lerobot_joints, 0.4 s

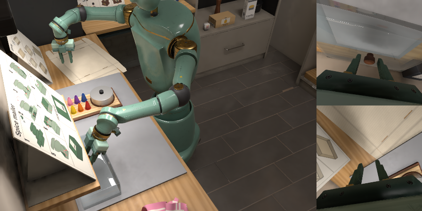R joints 96 50 -72 102 135 -130 38, 521 -262 142, 0 0 -100, -87 50 0, 36. L joints 103 52 -94 70 103 -64 29, 706 398 108, 52 -8 -85, 14 99 0, 48. Torso joints 227. Base. Camera 905 1192 1084, -42 -61 -67, -82 57 0
{"right_j1.pos": 95.9, "right_j2.pos": 49.8, "right_j3.pos": -72.1, "right_j4.pos": 102.1, "right_j5.pos": 135.0, "right_j6.pos": -129.9, "right_j7.pos": 38.2, "right_grip.pos": 32, "left_j1.pos": 102.9, "left_j2.pos": 52.5, "left_j3.pos": -93.7, "left_j4.pos": 69.7, "left_j5.pos": 103.1, "left_j6.pos": -64.5, "left_j7.pos": 28.6, "left_grip.pos": 44, "t1.pos": 227.3, "forward.pos": 0.0, "left.pos": 0.0, "turn_left.pos": 0.0}

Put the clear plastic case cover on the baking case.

{"right_j1.pos": 95.9, "right_j2.pos": 49.8, "right_j3.pos": -72.1, "right_j4.pos": 102.1, "right_j5.pos": 135.0, "right_j6.pos": -129.9, "right_j7.pos": 38.2, "right_grip.pos": 32, "left_j1.pos": 103.1, "left_j2.pos": 52.4, "left_j3.pos": -93.5, "left_j4.pos": 69.5, "left_j5.pos": 103.5, "left_j6.pos": -64.9, "left_j7.pos": 28.4, "left_grip.pos": 18, "t1.pos": 227.3, "forward.pos": 0.0, "left.pos": -0.2, "turn_left.pos": 0.0}
